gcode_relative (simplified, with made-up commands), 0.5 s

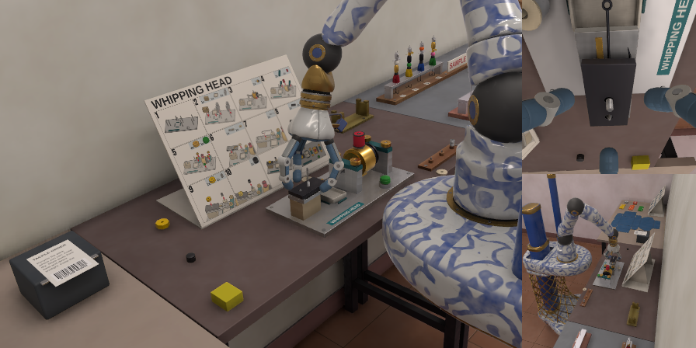R 390 121 79, -3 33 -95, -85 48 19, 66, tips 0 -41 143, 36 21 143, -35 20 143. Base. Camera -265 811 581, 67 -59 -45, -69 -71 -9

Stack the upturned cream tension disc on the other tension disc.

G91 G1 X-4.0 Y-9.0 Z25.2 A-1.5 B2.5 C-7.3 S44.5
M100 (thumb) 0.0 11.2 -9.9
M100 (index) -11.3 -6.6 -10.7
M100 (middle) 10.0 -5.6 -10.2
